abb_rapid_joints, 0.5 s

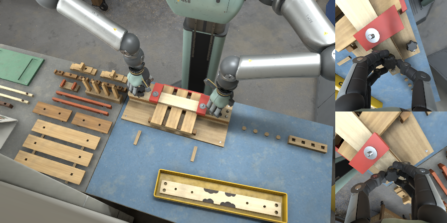R joints 104 39 -126 131 -62 -8 -145, 368 -184 88, -1 1 -100, 78 -62 -1, 28, tips 0 -21 144, 23 12 144, 0 24 147, -23 13 144. L joints 95 38 -114 130 -72 -10 145, 370 164 88, 0 1 -100, -82 57 0, 27, tips 0 20 144, 23 -13 144, 0 -25 147, -23 -13 144. Torso joints 838. Base. Camera 898 125 1064, -42 -15 -90, -29 96 -3
T_ROB_R: MoveAbsJ [104.0,39.2,-125.7,131.1,-62.0,-8.2,-145.2], vmax, fine, tool0;
T_ROB_R: g_MoveTo 27.8;
T_ROB_R: Set_thumb [0.0,-21.3,144.0];
T_ROB_R: Set_index [23.0,12.3,143.8];
T_ROB_R: Set_middle [0.0,24.1,146.9];
T_ROB_R: Set_ring [-23.0,13.0,144.1];
T_ROB_L: MoveAbsJ [95.0,37.8,-114.1,129.7,-71.6,-10.2,144.7], vmax, fine, tool0;
T_ROB_L: g_MoveTo 27.0;
T_ROB_L: Set_thumb [0.0,19.9,144.1];
T_ROB_L: Set_index [23.0,-13.1,144.2];
T_ROB_L: Set_middle [0.0,-24.8,146.8];
T_ROB_L: Set_ring [-23.0,-12.7,144.2];
Set_torso [837.5];
Set_base [0.0,0.0,0.0];

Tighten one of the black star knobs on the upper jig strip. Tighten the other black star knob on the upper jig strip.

T_ROB_R: MoveAbsJ [100.9,41.1,-121.2,131.1,-66.1,-8.8,-79.2], vmax, fine, tool0;
T_ROB_R: g_MoveTo 12.2;
T_ROB_R: Set_thumb [0.0,9.2,128.6];
T_ROB_R: Set_index [23.0,3.3,140.0];
T_ROB_R: Set_middle [0.0,-1.7,137.6];
T_ROB_R: Set_ring [-23.0,3.5,140.2];
T_ROB_L: MoveAbsJ [98.4,36.8,-117.8,130.3,-68.2,-9.7,79.0], vmax, fine, tool0;
T_ROB_L: g_MoveTo 11.3;
T_ROB_L: Set_thumb [0.0,-12.1,126.8];
T_ROB_L: Set_index [23.0,-3.3,141.0];
T_ROB_L: Set_middle [0.0,4.6,135.9];
T_ROB_L: Set_ring [-23.0,-1.1,140.5];
Set_torso [836.0];
Set_base [0.1,0.0,0.0];
